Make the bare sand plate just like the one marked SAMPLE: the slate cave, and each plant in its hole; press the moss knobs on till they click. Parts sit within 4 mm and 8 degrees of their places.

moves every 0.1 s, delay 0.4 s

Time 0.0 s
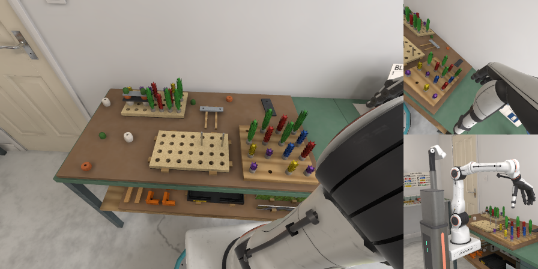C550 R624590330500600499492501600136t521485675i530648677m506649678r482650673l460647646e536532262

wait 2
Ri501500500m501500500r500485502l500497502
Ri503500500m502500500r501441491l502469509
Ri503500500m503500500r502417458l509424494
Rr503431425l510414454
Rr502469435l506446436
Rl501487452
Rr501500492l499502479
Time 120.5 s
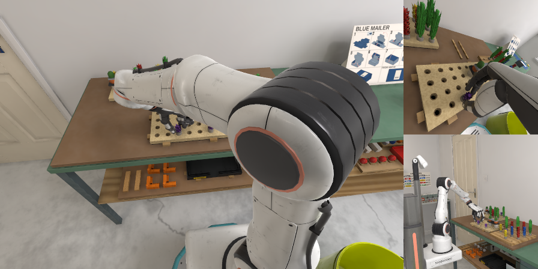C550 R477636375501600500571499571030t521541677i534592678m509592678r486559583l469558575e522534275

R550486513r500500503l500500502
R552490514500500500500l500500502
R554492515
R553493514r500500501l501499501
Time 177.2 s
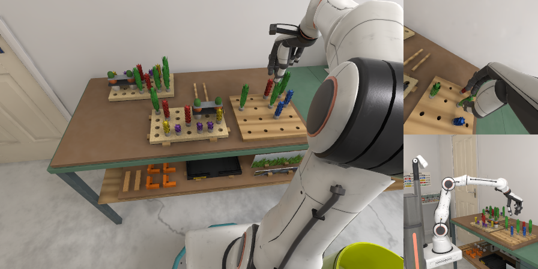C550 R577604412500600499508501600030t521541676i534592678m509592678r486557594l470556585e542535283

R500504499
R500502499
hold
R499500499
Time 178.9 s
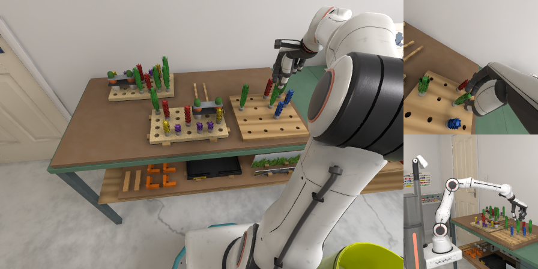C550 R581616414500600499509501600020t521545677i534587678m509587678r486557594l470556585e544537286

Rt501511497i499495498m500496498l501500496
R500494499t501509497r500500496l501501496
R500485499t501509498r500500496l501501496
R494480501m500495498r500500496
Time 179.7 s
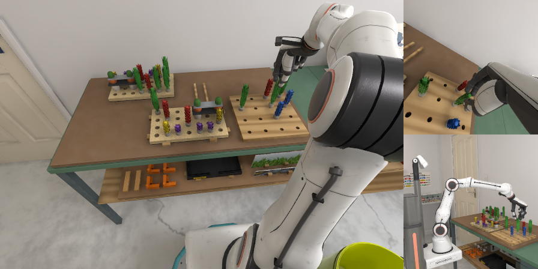C550 R580611414500600499509500600017t521547676i534585678m509585678r486557587l470557578e544536286

R445496510500498500500
R444496507500497500500l500501498
R445497505r500502498l500501498
R444497503501497501500
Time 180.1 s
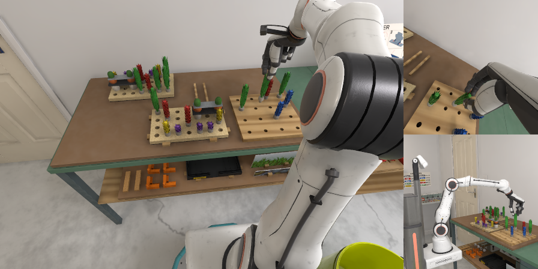C550 R563607419500600499506501600017t521547676i534585678m509585678r486558583l469558575e540536286

R445497501501497501500
R443497498500497501500
R445497496
R444497494500498501500
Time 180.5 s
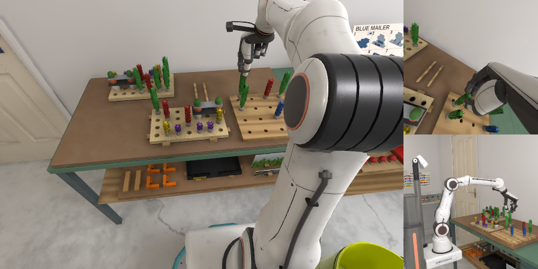C550 R539606422501600499503501600017t521547676i534585678m509585678r486560580l469560572e536536287

R445498492500497501500
R445498489500497501500
R447497487500497501500
R447496484
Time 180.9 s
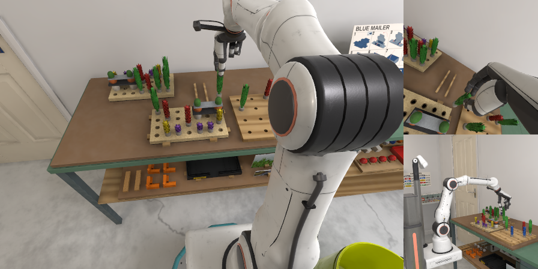C550 R514605422501600499500501600017t521547676i534585678m509585678r486560580l469560572e531536287

R448497482500498501500
R449498480500497501500
R450498479500497500500
R456500480500498500500
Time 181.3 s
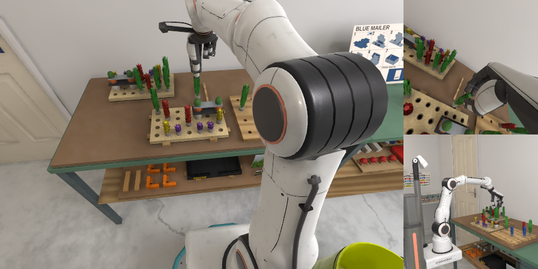C550 R490604417501600499496501600017t521547676i534585678m509585678r486560580l469560572e526536286

R465503483500498501500
R478507488
R491510494
R499510498
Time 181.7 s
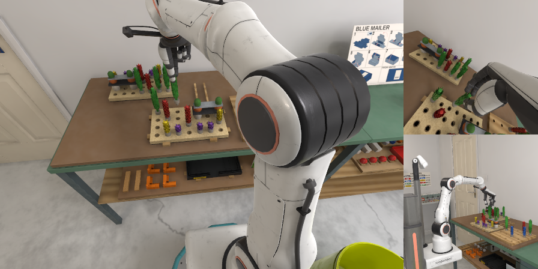C550 R468604409501600500492500600017t521547676i534585678m509585678r486560580l469560572e522536285

R501506499
R502502499
R502501499
hold
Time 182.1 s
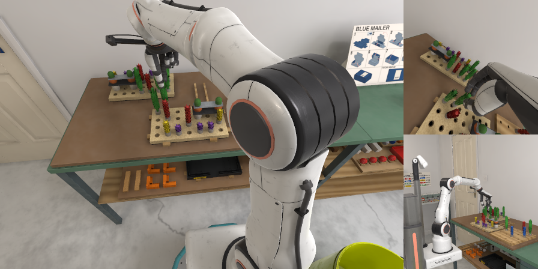C550 R462608406501600500491501600017t521547676i534585678m509585678r486560580l469560572e521536284

hold
hold
R501501500
R501503501
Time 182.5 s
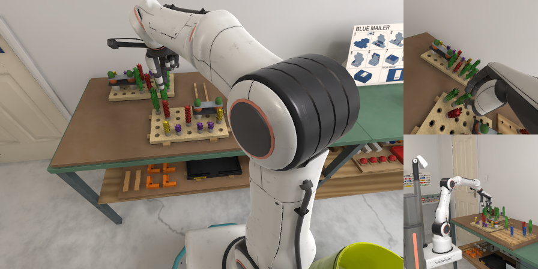C550 R462609406500600499491501600017t521547676i534585678m509585678r486560580l469560572e521536284

R502505501
R503506502
R502507501
R501507500
R501507499
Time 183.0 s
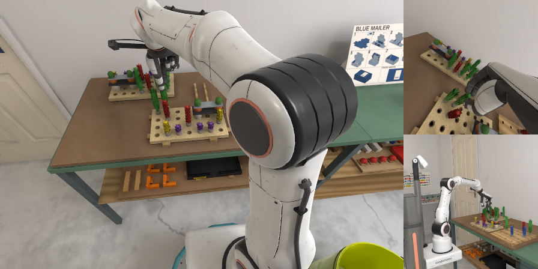C550 R462610406500600499491501600017t521547676i534585678m509585678r486560580l469560572e521536285

R501507499
R501505499
hold
hold
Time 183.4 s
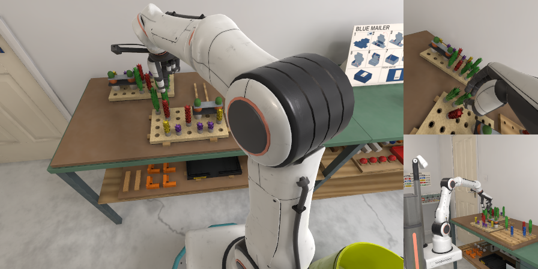C550 R462614407500600499491501600017t521547676i534585678m509585678r486560580l469560572e521537286

Rt501507498i499497499m500497499
R501500499t500502500i500499500m500499500
Rt500499500i500501500m500501500
Rt500499500i500501500m500501500
Rt500498500i500502500m500502500
R501499499t500498500i500503500m500503500
R501496499t500495500i500506500m500506500r500499502l500499502
R501489499t500497500r500499505l501498505
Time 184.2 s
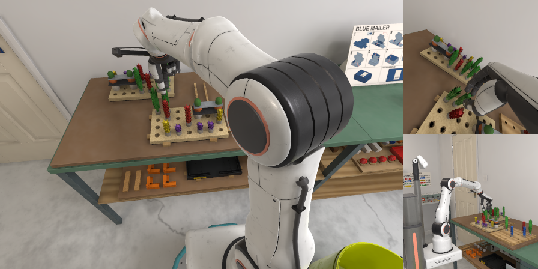C550 R462615407500600500491500600019t521545677i534586678m509586678r486560580l469560572e520537286

R503481499i500503500r500499505l502496506
R509474501r500498509l501498507
R518472503
R533475507r500499506l500500504
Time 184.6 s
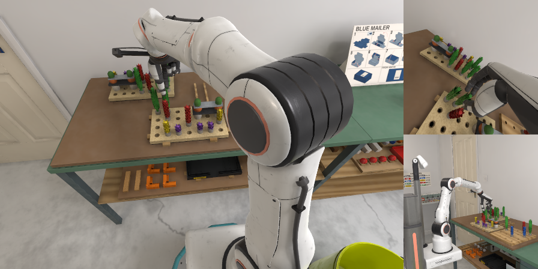C550 R462615407500600499491501600028t521541677i534591678m509590678r486559581l469559573e521537285

R546480510
R553486511r500500503l500500503
R554490511
R555493511l501500502
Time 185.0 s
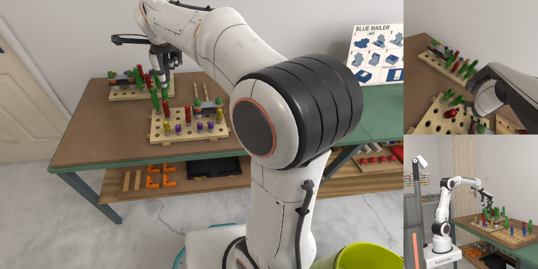C550 R468604408500600500491500600030t521541677i534592678m509592678r486557590l469556581e523536283

R556495512
R555497512
R555497512
R556498511
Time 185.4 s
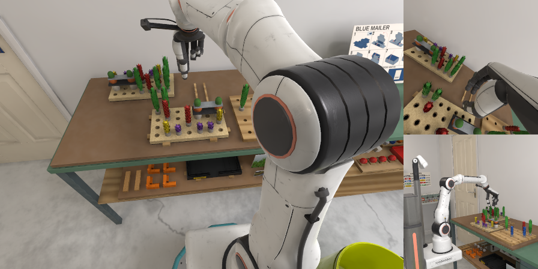C550 R490599413500600499491501600030t521541677i534592678m509592678r486557594l469556584e529535282

R554499511
R555500511
R556500512
R555501512
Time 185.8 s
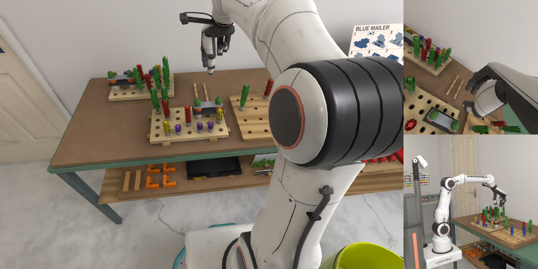C550 R514598418500600499491501600030t521541677i534592678m509592678r486557594l470556585e533535283

R554502511
R554504511
R554506511
R552510511
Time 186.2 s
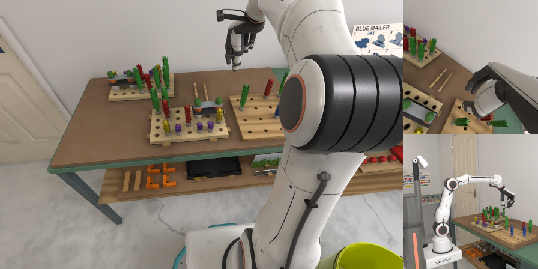C550 R539598423500600499491501600030t521541677i534592678m509592678r486557594l470556585e537537289

R550514510501500499500
R542521508
R532524506
R518525503
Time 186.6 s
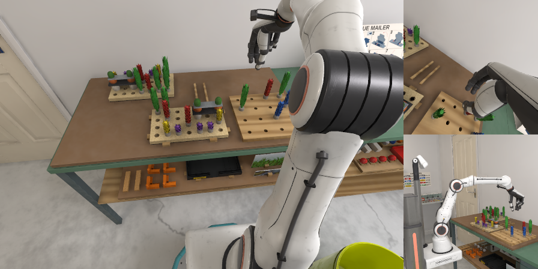C550 R562600428500600499491501600030t521541677i534592678m509592678r486557594l470556585e545541298

R508522501
R501514499
R499507499
R499503499
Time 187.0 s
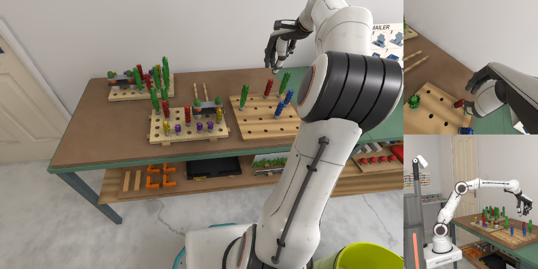C550 R579610431500600499491501600030t521541677i534592678m509592678r486557594l470556585e550545303

R499502499
hold
hold
hold
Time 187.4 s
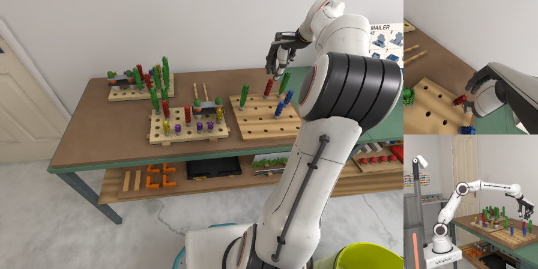C550 R580616431500600499491501600030t521541677i534592678m509592678r486557594l470556585e550545304

R500505499
R499514498t500501500i500499500
R499518498t500505500i500494500m500495500
R499516499t500505500
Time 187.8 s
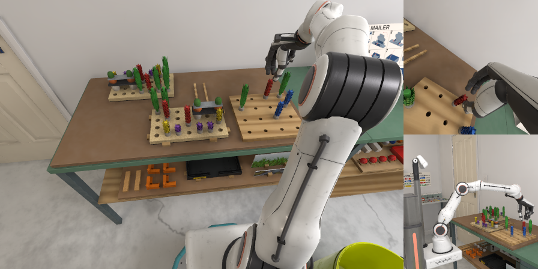C550 R580617431500600499491501600030t521541677i534592678m509592678r486557594l470556585e550545303

R500509499t500505500i500494500m500495500
R500504499t500505500i500494500m500495500
R500499499500500500500t500501500i500499500m499500500
Rt501504499i499498499m500499499r500500499l500500499
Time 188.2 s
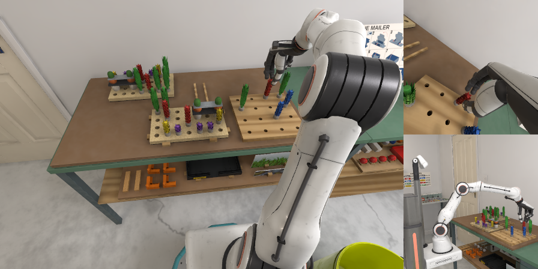C550 R580623431500600499491501600022t521544677i534588678m509589678r486557594l470556585e550545304

Rt501508497i499497498m500497498r500500496l500500496
Rt501510497i499495498m500496498l501500496
Rr500500496l501501496
R500494499t501510498i499494499m500495499r500500496l501501496
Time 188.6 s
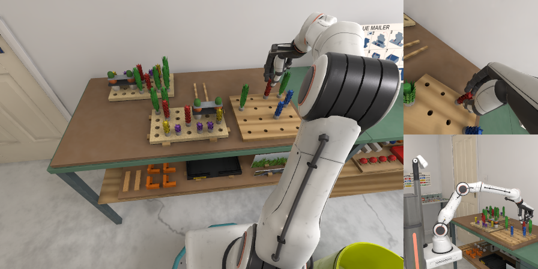C550 R580624431500600499491501600020t521545677i534586679m509587678r486557594l470556585e550545304

R500486499r500500496
R496478498r500501496l500501497
R490472497r500501496l500501497
R480472494
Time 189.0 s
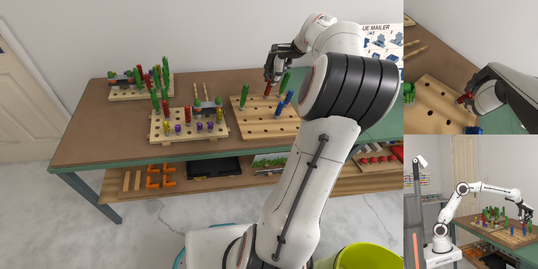C550 R580624431500600499491501600018t521547676i534585678m509586677r486557589l470557579e550545304

R468475491r499501496l500501497
R457482488
R452486487
R449491487r500502498l500501499
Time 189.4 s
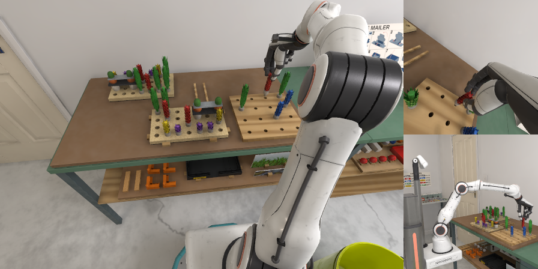C550 R575613430500600500491500600017t521547677i534585679m509586678r486558584l470558575e548543301

R449494487
R448497486
R449498486r499502499
R449500486
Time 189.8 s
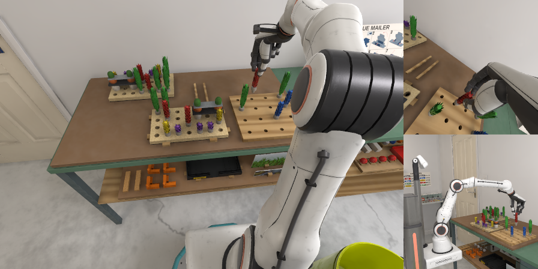C550 R555607426501600500491500600017t521547677i534585679m509586678r486559581l469559573e541538293

R448500486
R450501486
R450501486
R450502487
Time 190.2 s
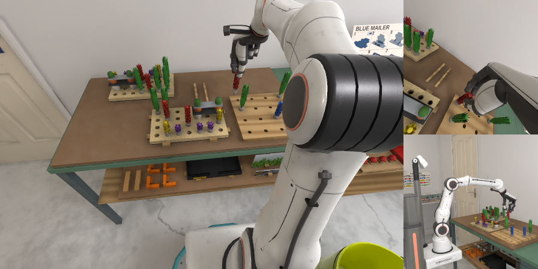C550 R532607420501600500491500600017t521547677i534585679m509586678r485561579l469560573e535536285

R449502487
R450503486
R449504485
R450505486
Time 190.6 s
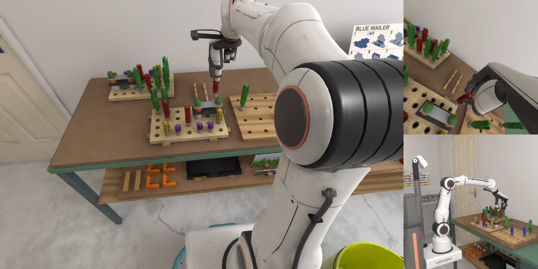C550 R510608415501600500491500600017t521547677i534585679m509586678r485561579l469560573e531534281

R452506487
R459508489
R469509491
R481510495
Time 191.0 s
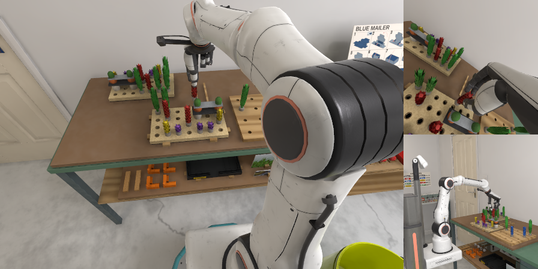C550 R488610410501600500491500600017t521547677i534585679m509586678r485561579l469560573e528534280

R494511498
R500509499
R502505499
R502502499500500501500
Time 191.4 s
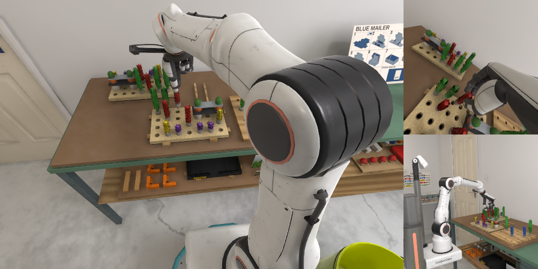C550 R473614406501600500491500600017t521547677i534585679m509586678r485561579l469560573e525535282

hold
R501499499
hold
hold
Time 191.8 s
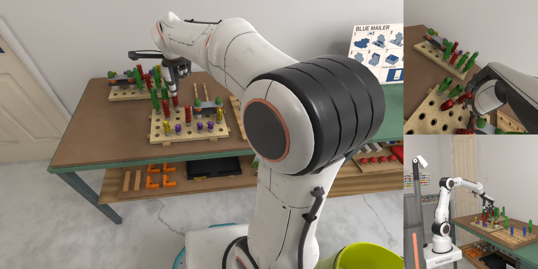C550 R473618406500600499491501600017t521547677i534585679m509586678r485561579l469560573e524535282

R501499500
R502500501
R502501502501500500500
R502501502
R502502501
R502504502
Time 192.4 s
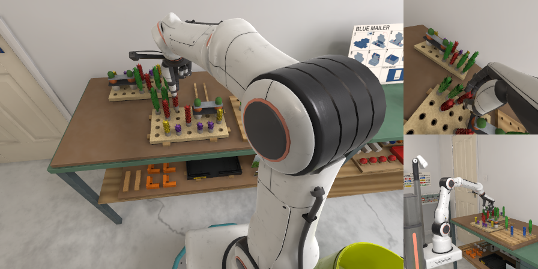C550 R473618406500600499491501600017t521547677i534585679m509586678r485561579l469560573e524535282

R502506502
R502508500
R501508498
R500507498
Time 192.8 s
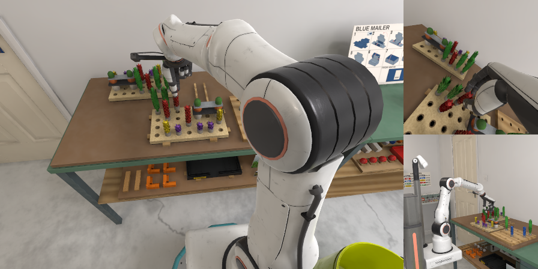C550 R474619408500600500491500600017t521547677i534585679m509586678r485561579l469560573e524536283

R500506499
hold
R501500499
hold
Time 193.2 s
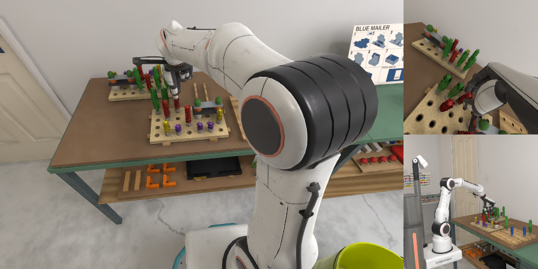C550 R474623408500600500491500600017t521547677i534585679m509586678r485561579l469560573e524536284

hold
Rt501507498i499496499m500497499
Rt500502500i500499500m500499500
R501499500t500499500i500501500m500501500
Rt500499500i500501500m500502500
Rt500498500i500502500m500502500
R501499499t500498500i500503500m500503500
R501497499t500495500i500507500m500505500r500499502l500499502
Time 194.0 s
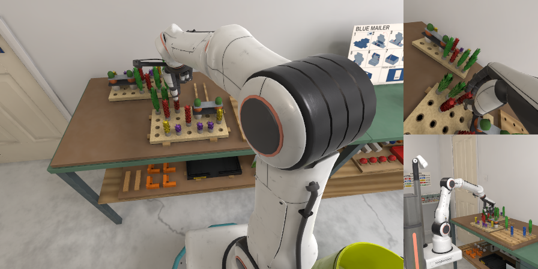C550 R474624408500600500491500600019t521546677i534585679m509587678r485561579l469560573e524536284

R501489499t500496500m500503500r500498506l501497504
R503480500t500498500i500503500r501495507l501497508
R509473501r500498508l501499505
R519472503i500499499r500500505l500500504
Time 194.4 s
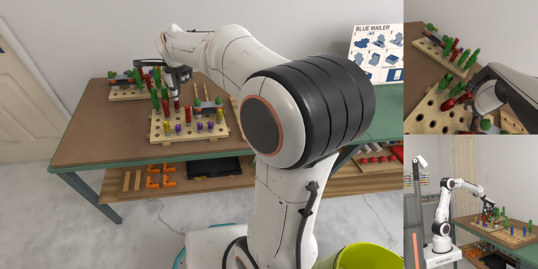C550 R474624408500600500491500600026t521543677i534589679m509591678r485561580l469560573e524536284

R534473506r500501505l500500502
R545479509r500500503l500500502
R552484511r500500503l501500502
R555489511r500500502
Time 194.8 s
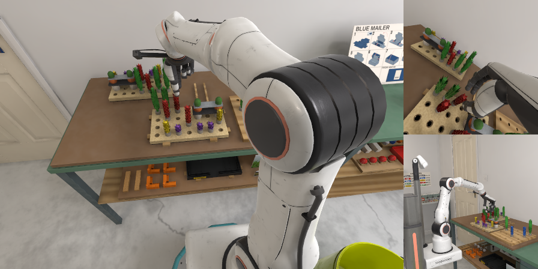C550 R478614409500600500491500600030t521541677i534592679m509592678r486557589l469557580e526535282

R555492511l501499502
R556493512
R555495512
R555496512
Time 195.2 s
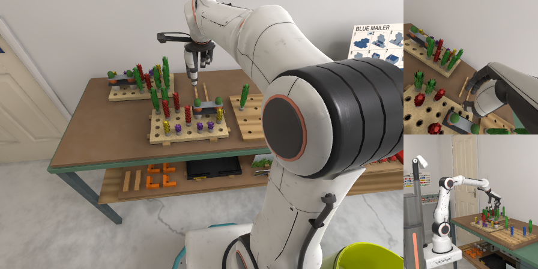C550 R499607413500600500491500600030t521541677i534592678m509592678r486558593l469557583e530534280

R554497511
R555497511
R556498511500500499500
R556497511
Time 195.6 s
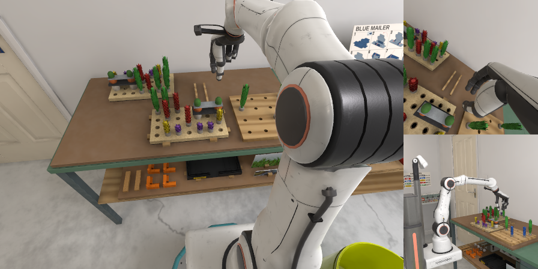C550 R523605418499600500491500600030t521541677i534592678m509592678r486557594l470556584e534535283

R555497512
R555497512
R554498511
R554498510
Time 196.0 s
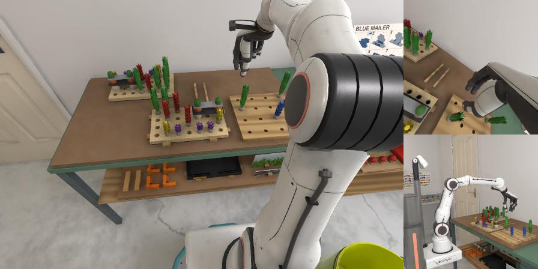C550 R547604423500600499490501600030t521541677i534592678m509592678r486557594l470556584e539537289

R554498511
R555499511
R549501510
R541502508
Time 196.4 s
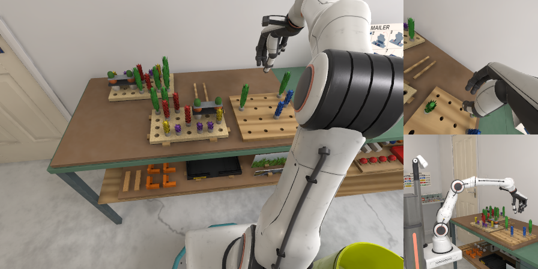C550 R571603428500600499490501600030t521541677i534592678m509592678r486557594l470556584e546541298

R528505505
R516508502
R506508501
R501506500
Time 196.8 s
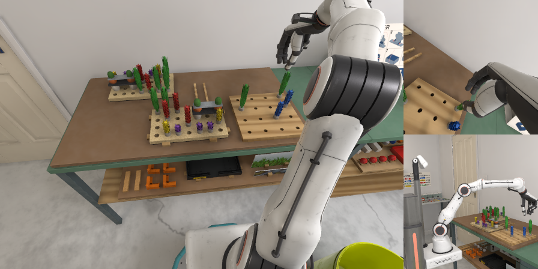C550 R593603432500600499490501600030t521541677i534592678m509592678r486557594l470556584e556549308

R499504499
hold
R499500499
hold
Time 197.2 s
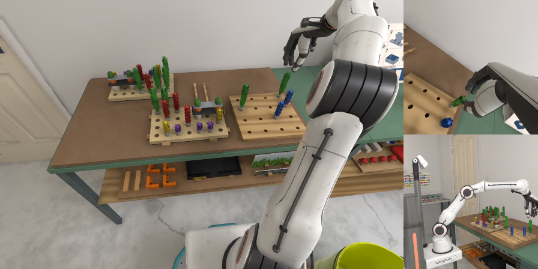C550 R597607433500600499491501600030t521541677i534592678m509592678r486557594l470556584e559551310

hold
hold
R499501499
R499509498
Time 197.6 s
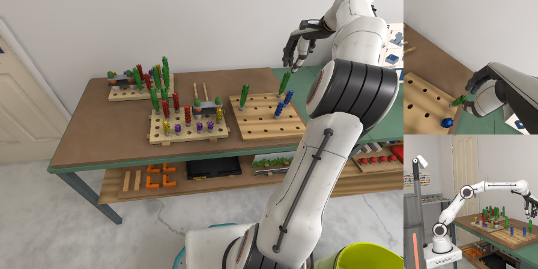C550 R597608433500600499491501600030t521541677i534592678m509592678r486557594l470556584e558551310

R498516498t500505499i500497500m500496499
R499517498t500507499i500496500m500494499
R499512499t500506500i500496500m500495500
R500506499i500495500m500496500
Rt500498500i500499500m499500500
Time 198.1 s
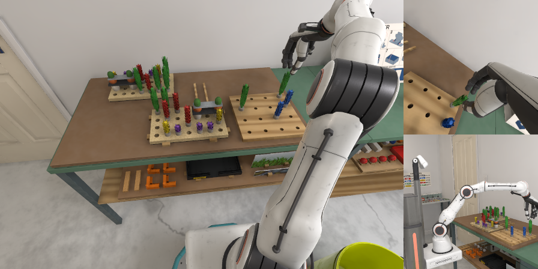C550 R597612433500600499491501600029t521541677i534591678m509591678r486557594l470556584e558550309

Rt501503499i499499500m499499500
Rt501507498i499498499m500498499r500500496l500500497
Rt501509498i499497499m500497499l501501496
Rt501506498i499498499m500498499r500500496
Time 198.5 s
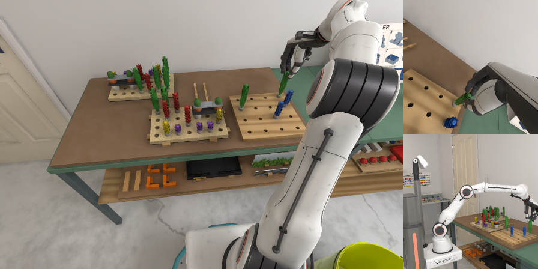C550 R597615433500600500491501600020t521545677i534587678m509586678r486557594l470556584e558550309

R499497499t501506498i499496499m500497499r500500496l501501497
R499490499r500500496l501501497
R498481498t500506499r500501496l500501497
R493473497r500501496l500501497
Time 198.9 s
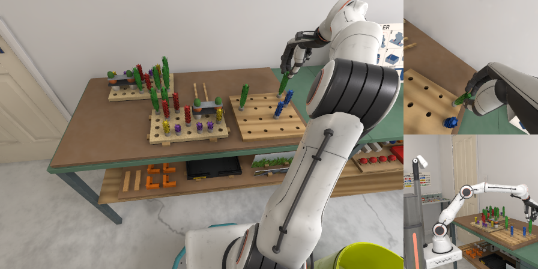C550 R597616433500600499491501600018t521548676i534588678m509586678r486557590l470557580e558550309

R484470495r499501496l500501497
R470472492t501507498r499501496l500501497
R459478490t501508498m500497499r500501497l500501497
R451484488t501509498i500495499m500496499r500502497
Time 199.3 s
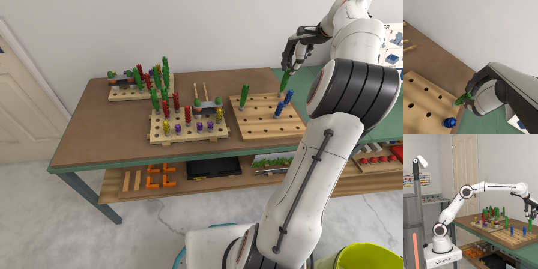C550 R596609433500600500491500600018t521547676i533587678m509585677r486558585l470558576e557550308

R447489486
R447494486499500500500r499502499
R446496486
R447498486
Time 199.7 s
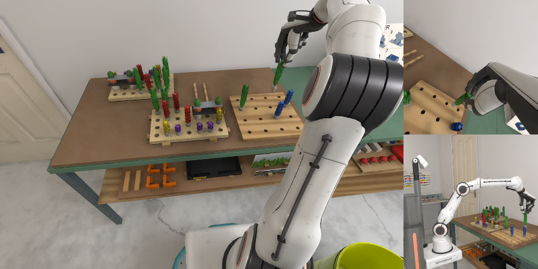C550 R579599429500600500491500600018t522548676i534588678m509585678r486559581l469559573e549543301

R447499486
R447500486
R447501486
R446501486
